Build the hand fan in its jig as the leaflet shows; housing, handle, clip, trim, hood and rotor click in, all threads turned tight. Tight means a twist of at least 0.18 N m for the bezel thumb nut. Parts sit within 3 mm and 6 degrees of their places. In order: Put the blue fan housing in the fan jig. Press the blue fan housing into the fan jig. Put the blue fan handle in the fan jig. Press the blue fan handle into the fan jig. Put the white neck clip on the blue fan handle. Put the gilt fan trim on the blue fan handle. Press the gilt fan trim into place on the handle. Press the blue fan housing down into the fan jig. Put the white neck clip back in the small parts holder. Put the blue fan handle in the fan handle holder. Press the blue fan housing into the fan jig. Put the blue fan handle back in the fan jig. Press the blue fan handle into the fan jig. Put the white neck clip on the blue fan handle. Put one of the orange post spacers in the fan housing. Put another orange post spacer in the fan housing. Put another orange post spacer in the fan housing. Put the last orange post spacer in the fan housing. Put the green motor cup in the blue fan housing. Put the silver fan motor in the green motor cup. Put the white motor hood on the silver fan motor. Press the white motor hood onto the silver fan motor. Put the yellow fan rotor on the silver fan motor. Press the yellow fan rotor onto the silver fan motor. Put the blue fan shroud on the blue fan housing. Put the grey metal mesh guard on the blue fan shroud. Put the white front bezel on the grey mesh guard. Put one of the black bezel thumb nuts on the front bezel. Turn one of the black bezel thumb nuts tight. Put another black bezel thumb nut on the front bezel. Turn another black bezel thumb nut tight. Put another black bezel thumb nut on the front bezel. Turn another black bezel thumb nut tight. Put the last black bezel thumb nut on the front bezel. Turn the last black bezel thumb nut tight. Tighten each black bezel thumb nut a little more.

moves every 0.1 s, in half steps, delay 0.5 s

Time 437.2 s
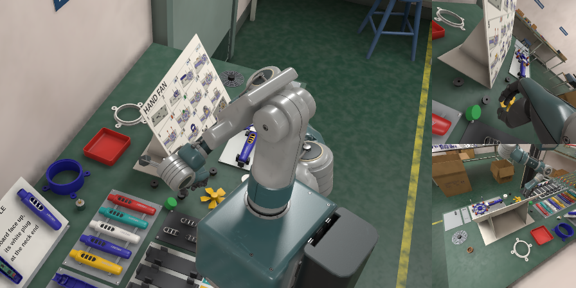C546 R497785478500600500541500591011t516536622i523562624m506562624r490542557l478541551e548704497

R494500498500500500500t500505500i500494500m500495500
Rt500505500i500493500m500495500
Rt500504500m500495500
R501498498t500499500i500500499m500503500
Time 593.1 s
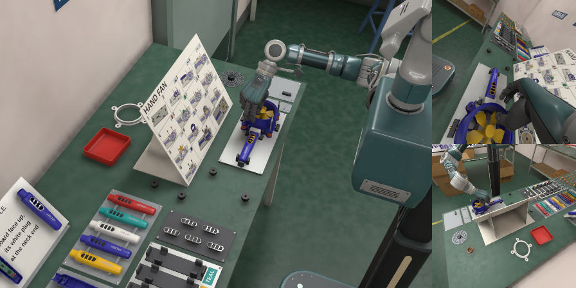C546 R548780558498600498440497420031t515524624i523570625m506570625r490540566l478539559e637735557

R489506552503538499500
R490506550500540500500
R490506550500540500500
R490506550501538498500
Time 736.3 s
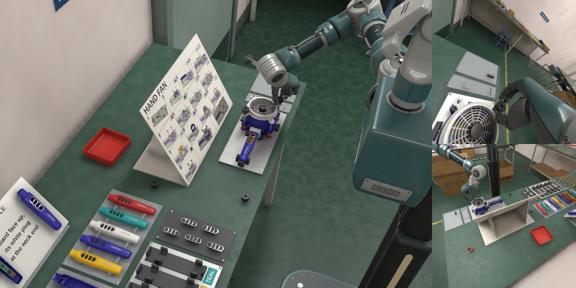C546 R571777574504600501566497575029t514525624i524569625m507569625r490541561l478540555e623695574

R503498499496396498500r500499501
R501498498496388498500
R503498497496386498500l500499501
R502498496496388500500e610484461
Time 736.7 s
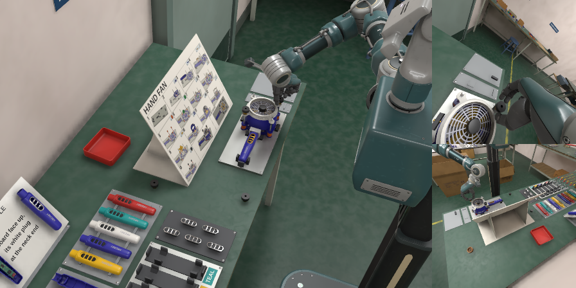C546 R570777574504600501549497587029t515525625i524568625m506569625r490541565l478540558e625694573

R501498498496394500500
R500500500496402500500
R502498501497418501500
R500498500497434501500
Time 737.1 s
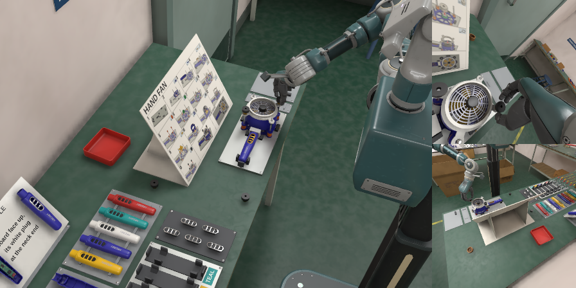C546 R571776574505600501477500597029t515525625i524568625m506569625r490540566l479540559e643692571

R500498500497442501500
R498498499496444500500e503492499
R500498500497446501500
R498498499498448499500
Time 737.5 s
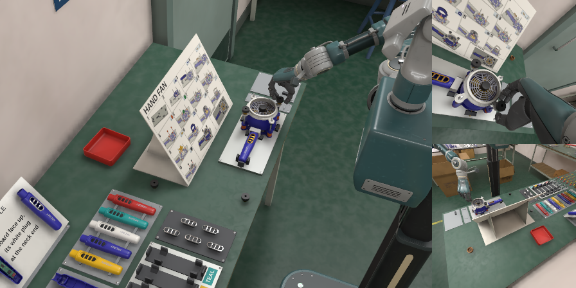C546 R571777574505600501418503557029t515525625i524568625m506569625r490540566l478539560e661689564

R501500498498448499500
R499500497498446499500
R499500497498440499500
R500498496498428499500
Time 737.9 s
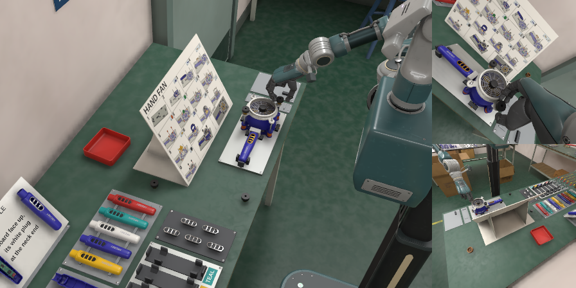C546 R571776574504600501402504519029t515525625i524568625m506569625r490540566l478539560e664686563

R498498495496418500500
R498498495496406500500
R497498497496394500500
R499498497496388498500
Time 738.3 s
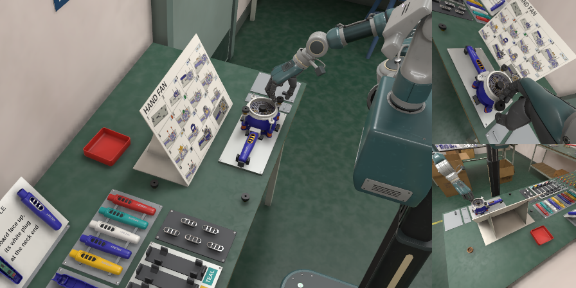C546 R571776575505600501402505482029t515525625i524568625m506569625r490540566l478539560e661686564

R500498496496386498500e403520524
R502500496496384498500
R502498496497384497500
R502500496497384497500e415510506
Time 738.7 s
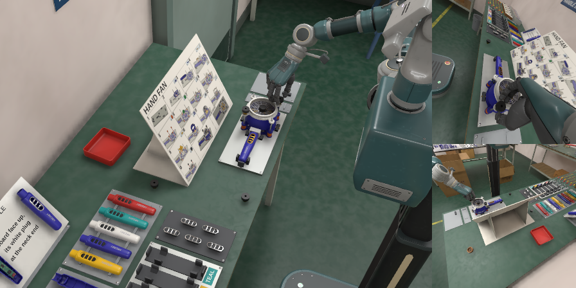C546 R571776575504600501430504429029t515525625i524568626m506569625r490540566l478539560e653690568

R502500496497386497500
R503500499499390497500
R503500499499398497500
R501500498499420497500e466498499
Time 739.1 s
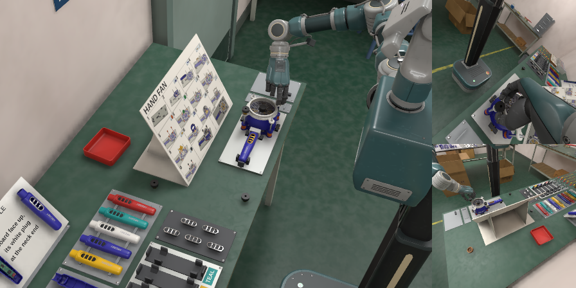C546 R570776574503600501504501400029t515525625i524568626m506569625r490540566l478539560e634694573

R501502498501444498500
R501504498500468500500
hold
hold
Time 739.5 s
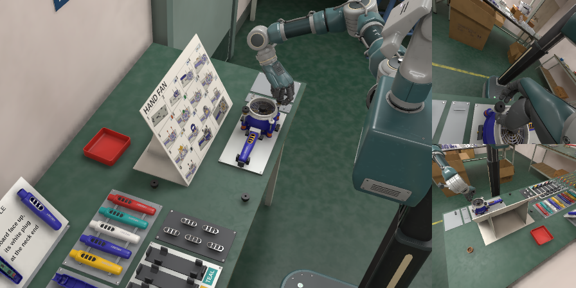C546 R570776574503600501574498433029t515525625i524568626m506569625r490540566l478539560e620696573

hold
Rt500505500i500496500m500496500
Rt500506500i500495500m500495500
Rt500506500i500494500m500495500
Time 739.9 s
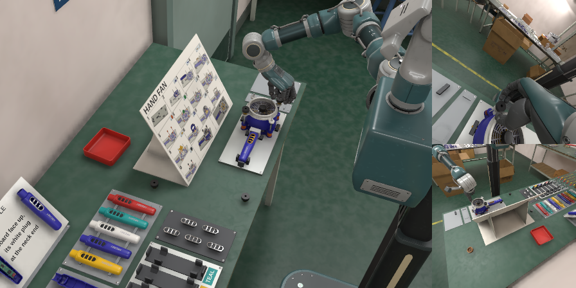C546 R570777574504600501593497463029t515525625i524568626m506569625r490540566l478539560e615695573

Rt500505500m500495500
Rt500503499i499498499m500499499
Rt501509497i499496498m500497498r500501498l500501498
Rt501514495i499493497m499495497r500500497l501500497
Rt501514496m499494498r500500497l501501497
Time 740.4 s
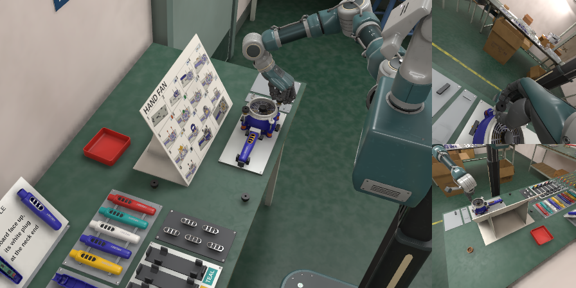C546 R570777574504600501593497463022t515528625i524565626m506566625r490540566l478539560e615695573

R502496496500504500500i499492498m500494498r500500497l501501497
R502496496502518501500r500500497
R502498496502538501500r500500497l500500498
R502498496502564501500r500500497l500500498
R502498496504588502500
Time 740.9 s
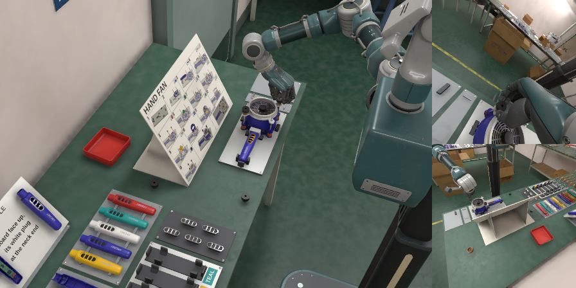C546 R570777574504600501593497463018t515531624i524563625m506564625r490540564l479539557e615695573

R502498496504604502500t502514496i498493498r500501497l500501498e548496500
R503498499504610502500
R503498499504614502500
R501498498506614502500r499501499l500501499
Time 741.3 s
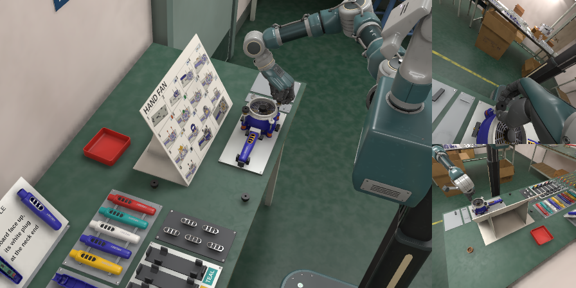C546 R570777574504600501584497446018t515531624i524563625m507563625r490540560l479540555e616696573

R501498498506614502500
R501498498506614502500
R503498499506614502500r500502499l500500499
R503498499505610504500
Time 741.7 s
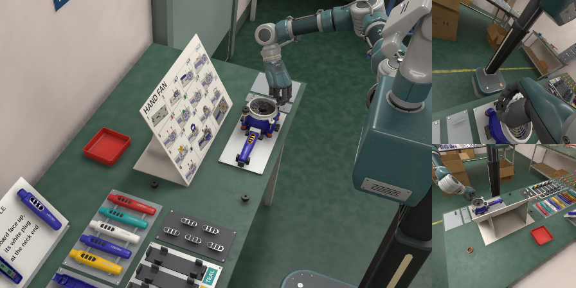C546 R570777574504600501526500403018t514531624i524563625m507563625r490541557l478541552e625695573

R501498498505600504500e571480476
R503498499504588502500
R501498498504576502500
R501498498504564502500e529490488
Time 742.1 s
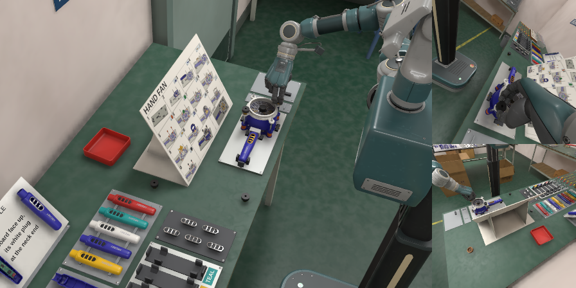C546 R571777574505600501447504415018t514531624i524563625m506563625r490542556l478542551e643693571

R501498498504556500500
R501498498503552499500
R502498496502550501500
R502498496502552501500
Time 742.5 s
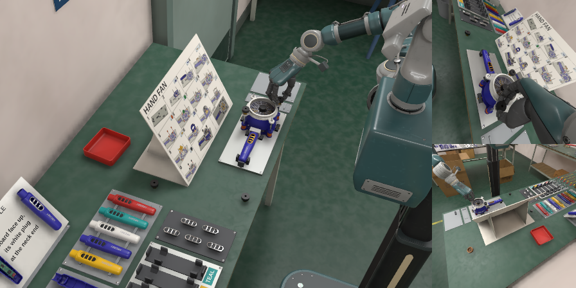C546 R571777574504600501405504468018t515531624i524563625m506564625r490543556l478542551e658688566

R502498496502554501500e508514497
R501498498503554499500
R501498498504556500500
R501500498504568500500
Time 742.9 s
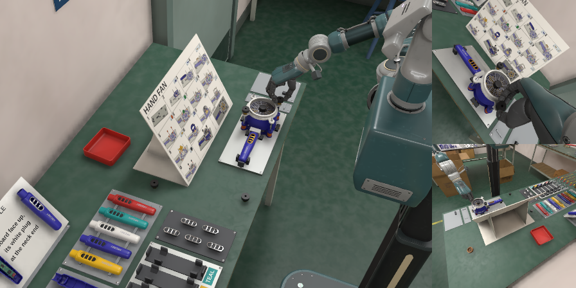C546 R571777574504600501400504507018t515531624i524563625m506563625r490543556l478542551e662686563

R501498498504584502500
R501498498504598502500
R501498498504608502500t503513496
R501498498506614502500e396518536
